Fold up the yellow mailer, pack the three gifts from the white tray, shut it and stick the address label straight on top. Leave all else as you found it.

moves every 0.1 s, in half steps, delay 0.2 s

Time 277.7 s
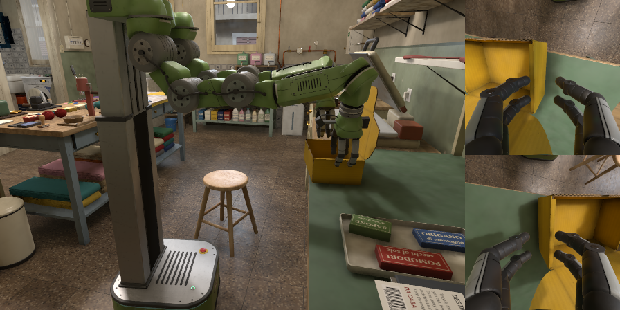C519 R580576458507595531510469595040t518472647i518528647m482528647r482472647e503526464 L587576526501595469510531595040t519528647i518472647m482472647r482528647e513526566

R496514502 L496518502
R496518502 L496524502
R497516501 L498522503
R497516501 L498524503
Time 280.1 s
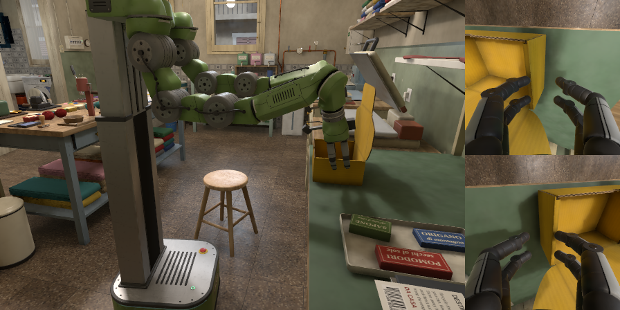C519 R579578458532592523523469592038t518472647i518527648m482528646r482472647e489542468 L596578525517592465523531592038t519528647i518474647m482472647r482528647e511533567

R479456506497502491500i500502499 L481456504498498492500i500498500
R477452506497504491500 L477452506498498492500i500497500
R479454506498504492500 L478458507498498492500i500496500
R488472504 L487472506499498494500
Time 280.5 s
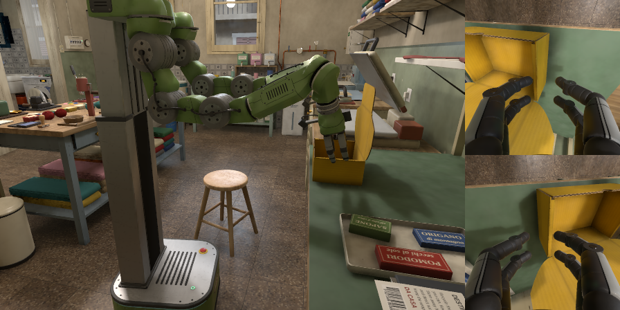C519 R577571458537590521523469592039t518472647i518527647m482528646r482472647e486543469 L594571525523591464523531592037t519528647i518475647m482472647r482528647e508535568

hold
R499500502
hold
hold
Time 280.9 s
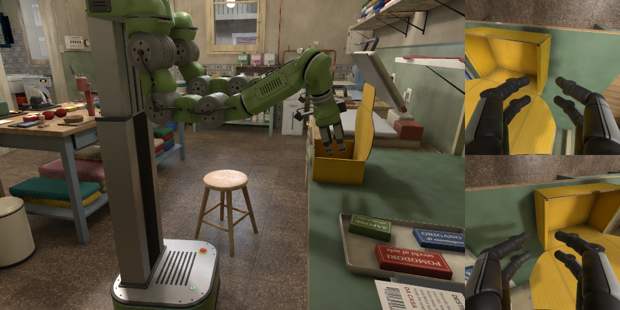C519 R575567459540589520524469592040t518472647i518528647m482528646r482472647e483542470 L592567526526589464523530592040t519528647i518472647m482472647r482528647e505536568

hold
R461498505 L483496518
R426498506 L471498533
R405498509 L463498541
